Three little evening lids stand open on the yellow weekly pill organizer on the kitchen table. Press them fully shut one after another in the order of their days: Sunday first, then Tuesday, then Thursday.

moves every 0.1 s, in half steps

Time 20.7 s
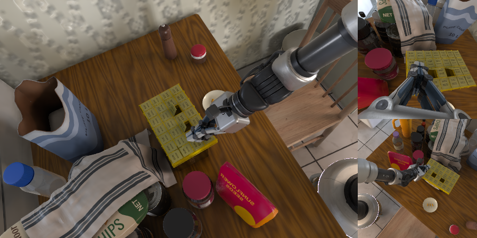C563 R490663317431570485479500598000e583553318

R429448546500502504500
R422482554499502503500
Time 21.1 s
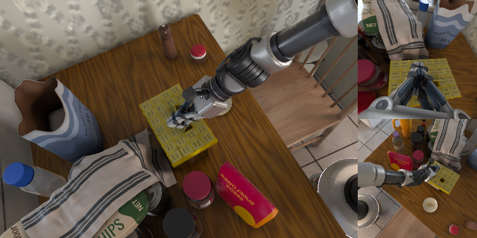C563 R479660326429569485479500598000e582557321

R517534525
R526534520
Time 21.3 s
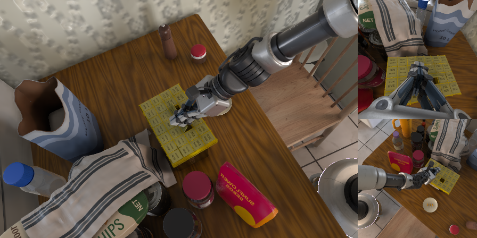C563 R481663329429569485480500598000e581560323

R525532514
R518524509
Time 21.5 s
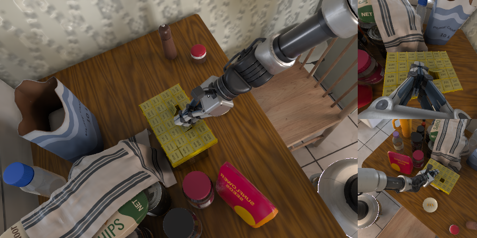C563 R483666330429569485480500598000e581560325

R508524503
R503526501
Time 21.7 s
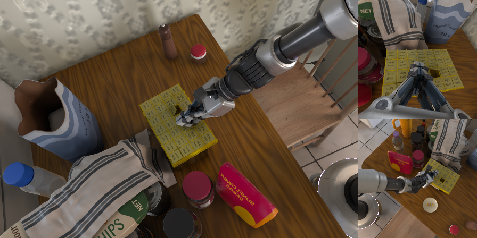C563 R483667330429568485480500598000e581561325

R502534499
R504546500
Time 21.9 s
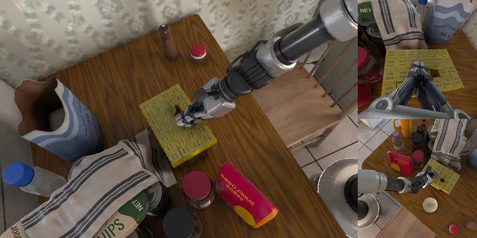C563 R483668330428568485479500598000e581562325

R506554499
R508562498
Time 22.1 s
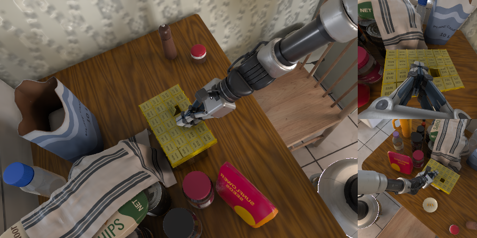C563 R484669330427567485479499598000e580563326

hold
R507558496
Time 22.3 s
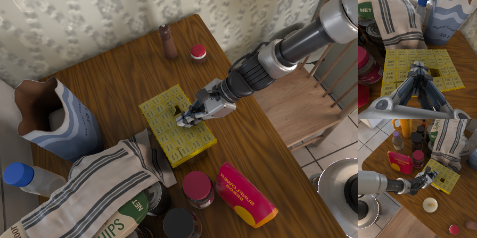C563 R483669330426566485479499598000e580564326

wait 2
R504514498
R499474503
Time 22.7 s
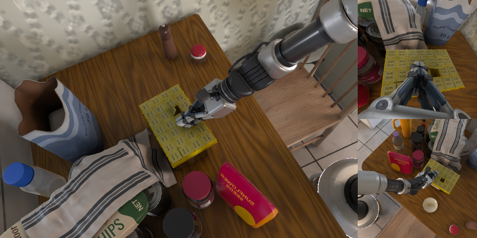C563 R483669330427566485480499598000e581563326

R481446515
R454426528499502503500
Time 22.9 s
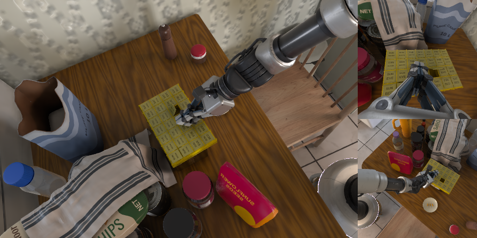C563 R482665331429569485480500598000e582560325

R433448546
R426482552500502504500
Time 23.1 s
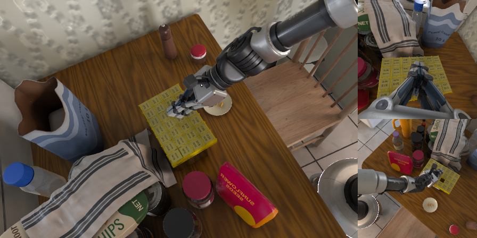C563 R477658335428568485480500598000e582561327

R452512547
R486526534
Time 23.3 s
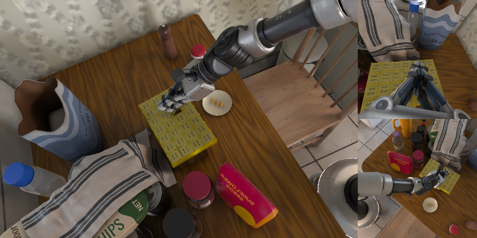C563 R470659340427567486481500598000e580567329

R517534525
R526536520
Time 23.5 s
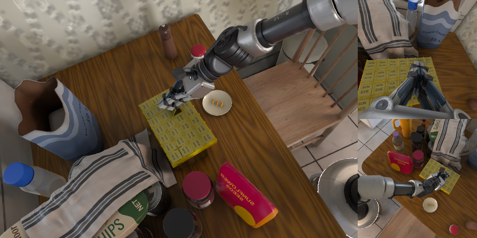C563 R472662342427567486481500598000e580569330

R523530515
R516526510
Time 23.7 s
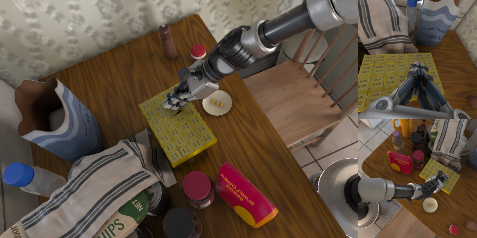C563 R474665344427567486481499598000e580570332

R508524503
R504530500
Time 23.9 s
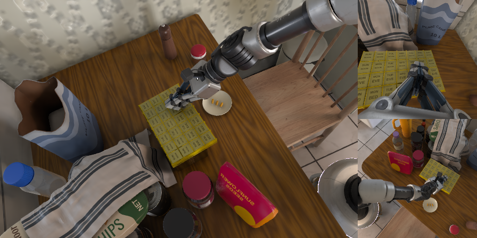C563 R475667345427567486481500598000e580571332

R504534498
R505548497499500498500
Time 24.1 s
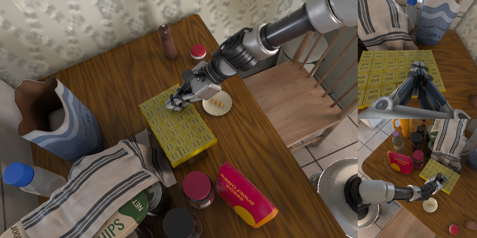C563 R475668345426566486481499598000e580572332

R504554498
R505564497
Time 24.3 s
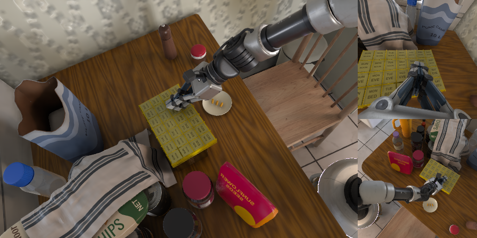C563 R475668345425565486481499598000e580573333

R504564495
hold
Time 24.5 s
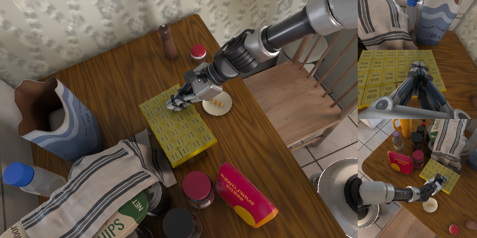C563 R476669345425564486481499598000e580573333

R504560495
hold
hold
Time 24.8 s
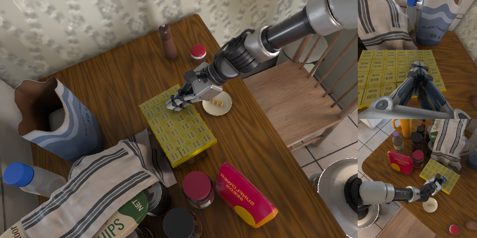C563 R475669345425564486481499598000e580573333

R503516496
R501474497500500491540
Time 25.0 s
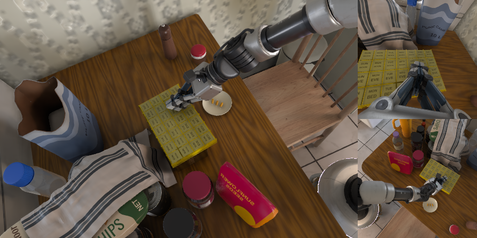C563 R475668345426566486481499598000e580573333

R508444498499500494540
R519422502500500500540
